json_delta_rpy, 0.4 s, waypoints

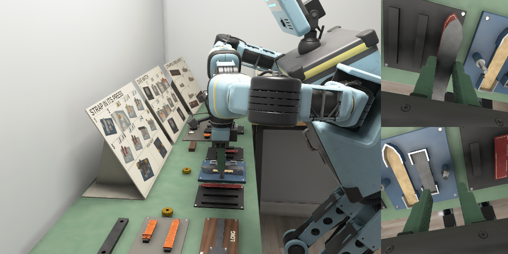R 376 30 104, 0 0 -100, -5 -100 0, 35. L 391 211 81, 0 1 -100, -4 -100 -1, 23. Base. Camera 379 1185 500, 10 -95 -30, -100 -10 -2

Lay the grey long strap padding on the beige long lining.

{"right": {"position": {"x": -22.9, "y": -84.4, "z": -23.5}, "rotation": {"roll": 0.1, "pitch": 0.0, "yaw": -0.5}}, "left": {"position": {"x": -3.3, "y": -85.7, "z": 16.3}, "rotation": {"roll": -0.7, "pitch": 0.1, "yaw": 0.0}, "grip": 0.19}}
